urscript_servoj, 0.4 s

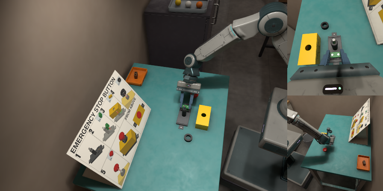R joints -2 36 9 102 45 53 57, 543 220 48, -11 64 -76, 98 19 1, 33. Torso joints 431. Base. Camera 349 817 893, 38 -52 -77, -87 -48 -11
servoj([-0.0295, 0.6198, 0.1637, 1.7828, 0.7926, 0.9327, 0.9964])
rq_move(179)
set_torso([0.431])
set_base([0.000, 0.000, 0.0000])

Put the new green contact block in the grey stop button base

servoj([-0.0332, 0.6215, 0.1624, 1.7873, 0.7903, 0.9206, 0.9938])
rq_move(134)
set_base([0.000, 0.000, 0.0004])
